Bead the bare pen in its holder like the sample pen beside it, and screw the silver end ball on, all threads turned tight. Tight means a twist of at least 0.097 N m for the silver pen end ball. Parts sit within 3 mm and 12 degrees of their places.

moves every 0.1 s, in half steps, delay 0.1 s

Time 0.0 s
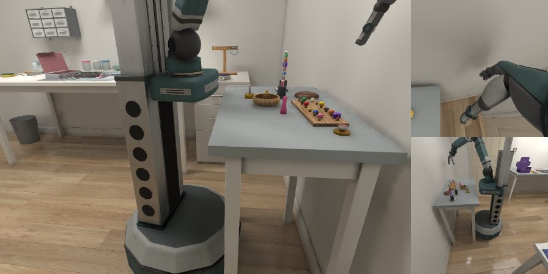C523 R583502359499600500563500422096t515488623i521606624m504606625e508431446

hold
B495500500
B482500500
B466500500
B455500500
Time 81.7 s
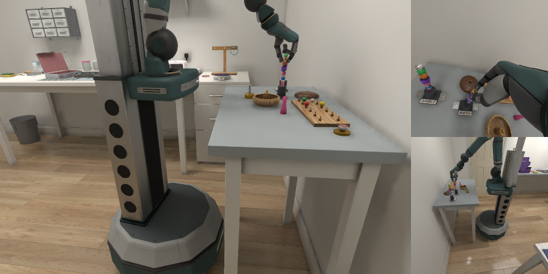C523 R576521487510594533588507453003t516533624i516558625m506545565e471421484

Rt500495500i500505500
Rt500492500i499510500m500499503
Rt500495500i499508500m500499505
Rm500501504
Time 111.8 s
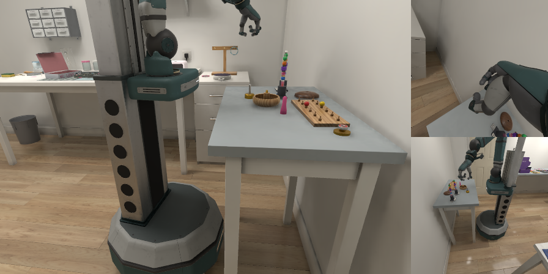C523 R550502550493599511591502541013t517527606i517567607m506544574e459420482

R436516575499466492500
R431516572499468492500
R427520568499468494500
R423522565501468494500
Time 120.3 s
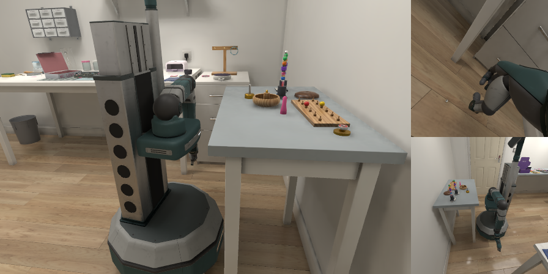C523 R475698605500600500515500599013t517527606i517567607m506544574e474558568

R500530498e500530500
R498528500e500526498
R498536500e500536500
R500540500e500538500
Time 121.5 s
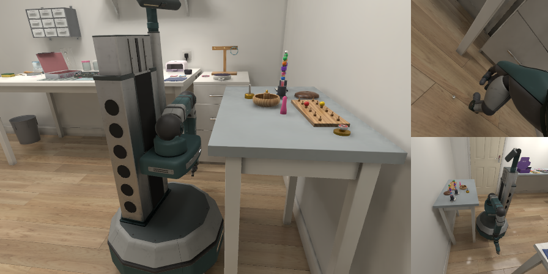C523 R475720605500600500515500599013t517527606i517567607m506544574e474579568

R500536500e500536500
R500536500e500534500
R500534500e500534500
R500532500e500532500
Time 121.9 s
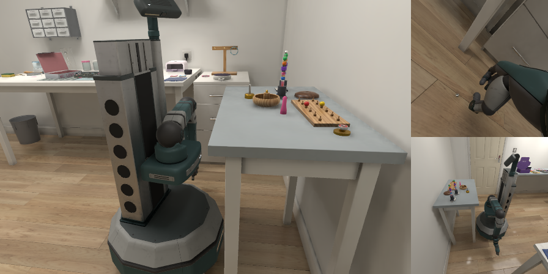C523 R475728605500600500515500599013t517527606i517567607m506544574e474587568

R500528500e500528498
R500526500e500526498
R500520500e500520498
R500512500
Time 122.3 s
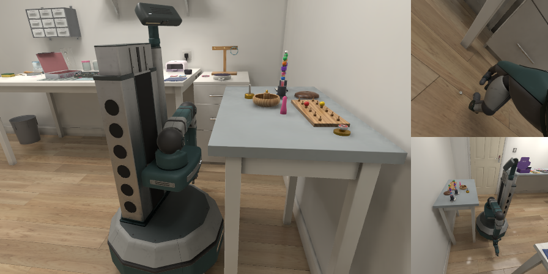C523 R475734605500600500515500599013t517527606i517567607m506544574e474594568

R500506500
hold
hold
hold
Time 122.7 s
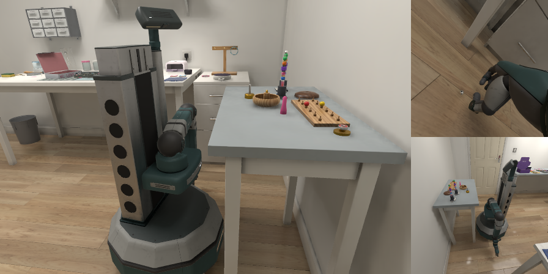C523 R475736605500600500515500599013t517527606i517567607m506544574e474595568

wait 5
R498510502
R496520504500498500500
R497532506
R497540508
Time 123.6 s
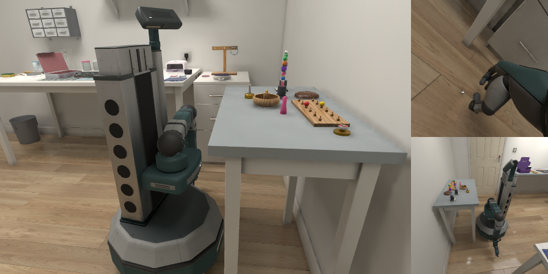C523 R475738605500600500514500599013t517527606i517567607m506544574e474597568

R495542511
R495538511500498500500
R497530506
R498520504
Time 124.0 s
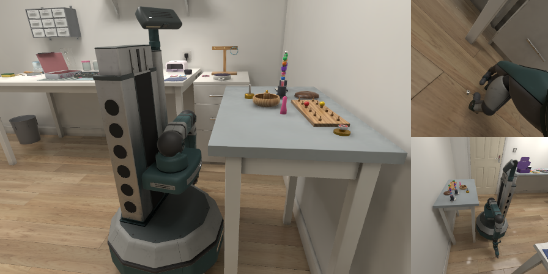C523 R474746607500600500513500599013t517527606i517567607m506544574e473606569

hold
R498504500
hold
R500500500
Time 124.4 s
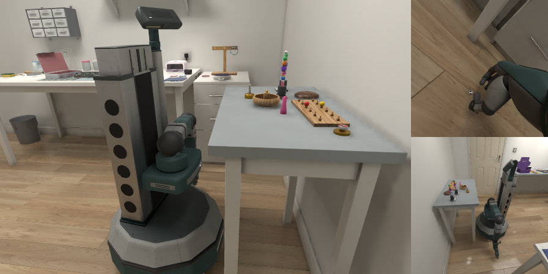C523 R474749608500600500513500599013t517527606i517567607m506544574e473609569

hold
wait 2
R500510500
R498522500
R498530498
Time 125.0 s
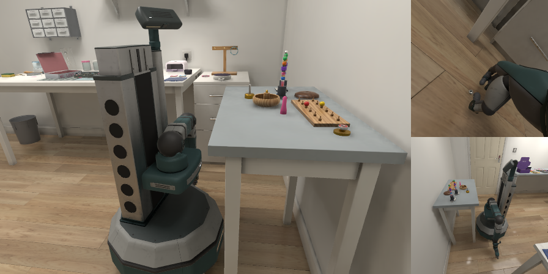C523 R474750608500600500513500599013t517527606i517567607m506544574e473609569

R498532498
R498526500
R498518500
hold
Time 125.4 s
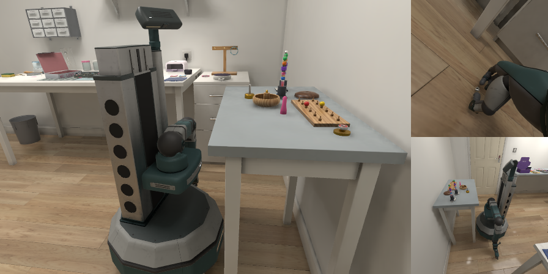C523 R473756608500600500513500599013t517527606i517567607m506544574e472616568

R500502500
hold
hold
R500500500
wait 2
R500502500
hold
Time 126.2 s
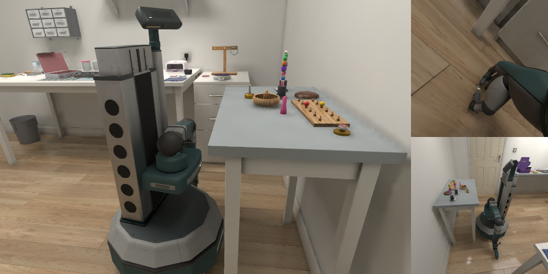C523 R473757608500600500513500599013t517527606i517567607m506544574e472617568

hold
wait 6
R502500504
R507504507
R505506506
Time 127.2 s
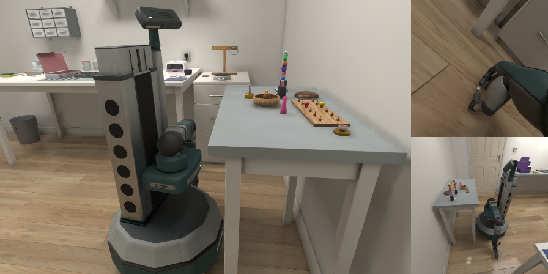C523 R474758608500600500513500599013t517527606i517567607m506544574e472617568

R502506502
R500504500
hold
hold
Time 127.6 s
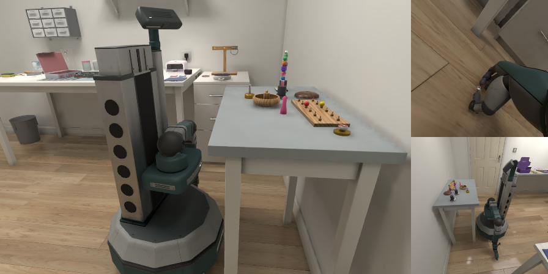C523 R474759609500600500513500599013t517527606i517567607m506544574e473619568

hold
hold
Rt500505500i500495500
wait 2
Ri500495500
hold
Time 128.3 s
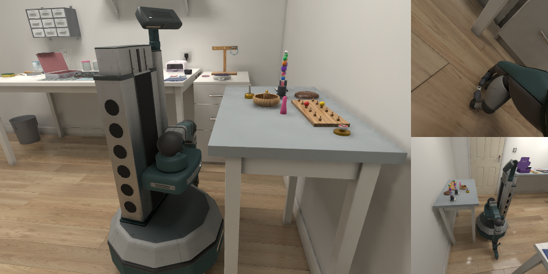C523 R474759609500600500513500599007t517531606i518563608m506544574e473619568

Rt500497500i500495500
Rt500496500i501495500
Ri501495500
Ri501495500
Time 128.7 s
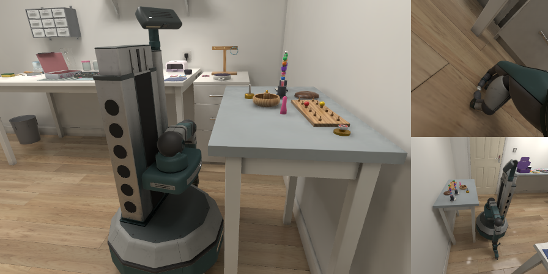C523 R474759609500600500513500599006t517530606i518558608m506544574e473619568

Ri500495500
R500502500t500501500i500499500
Rt500504499i500498498m500500499
Rt501505498m500500497
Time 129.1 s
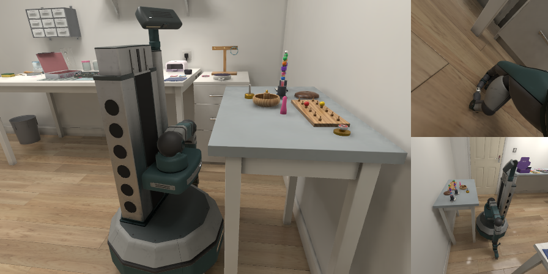C523 R474759609500600500513500599006t517528607i519554608m506544574e473619568

R500500498i501497498
Rm500500497
Rm500500497
Rt499500500i500497499m500500497
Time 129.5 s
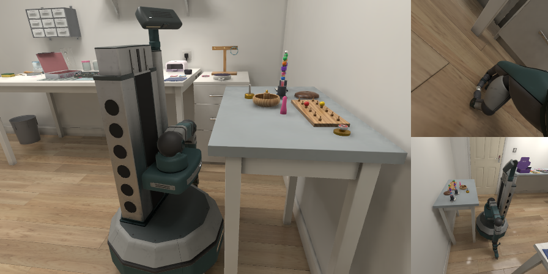C523 R474759609500600500513500599003t518531606i519555608m506544571e473619568

R500502502m500500497
Rm500500499
R500500500t500501499
hold
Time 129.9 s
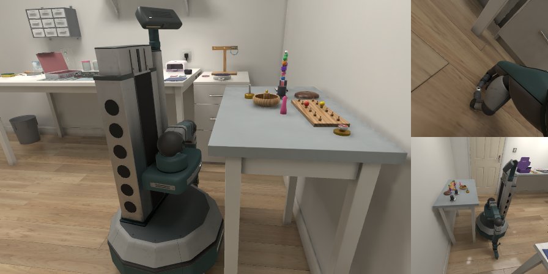C523 R474759609500600500513500599004t517530607i519555608m506544567e473619568

hold
R500496500
R500488500
R500482500
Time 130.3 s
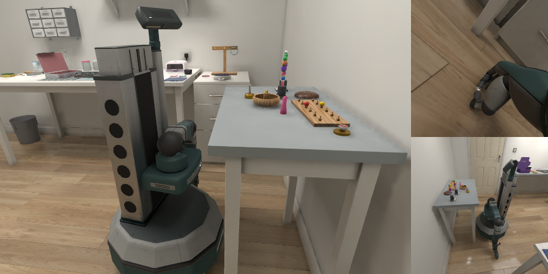C523 R474758609500600500513500599004t517530606i519555608m506544568e473618568

R500476500
R500472500
R500472500
R500482500
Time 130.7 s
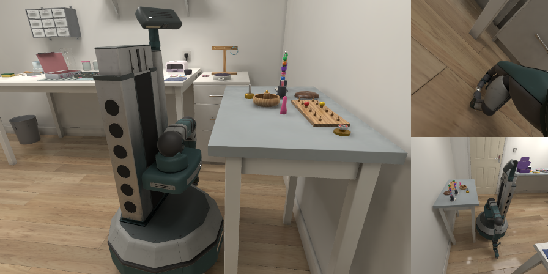C523 R474754609500600500513500599004t517530606i519555608m506544568e473614569

R500492500
hold
hold
hold
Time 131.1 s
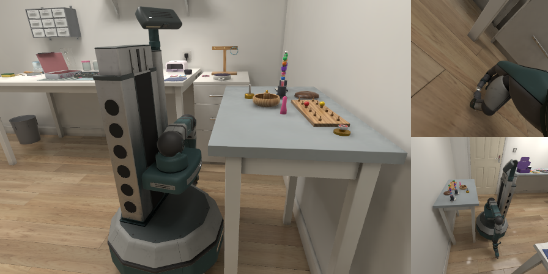C523 R474751609500600500513500599004t517530606i519555608m506544568e473611569

hold
R500494500
R500486500e500488500
R500480500e500480500
R500474500e500474500
R500468500e500468500
